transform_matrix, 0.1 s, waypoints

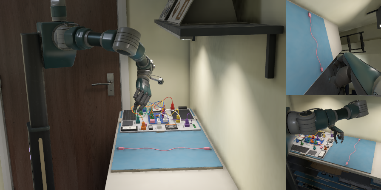R 320 -338 171, -53 -2 -85, 2 -100 1, 13, tips 15 27 125, 15 67 125, 7 44 74, -9 40 66, -21 39 60. Camera -222 -1780 593, 36 91 -23, 93 -37 -3
matrix: 0.846 0.016 -0.534 0.320 0.010 -1.000 -0.015 -0.338 -0.534 0.008 -0.846 0.171; gripper: 0.013; thumb: 0.015 0.027 0.125; index: 0.015 0.067 0.125; middle: 0.007 0.044 0.074; ring: -0.009 0.040 0.066; little: -0.021 0.039 0.060

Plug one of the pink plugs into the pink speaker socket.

matrix: 0.741 -0.244 -0.626 0.275 -0.176 -0.970 0.170 -0.369 -0.648 -0.016 -0.761 0.133; gripper: 0.012; index: 0.015 0.067 0.126; middle: 0.006 0.043 0.074; ring: -0.010 0.040 0.065; little: -0.021 0.039 0.059
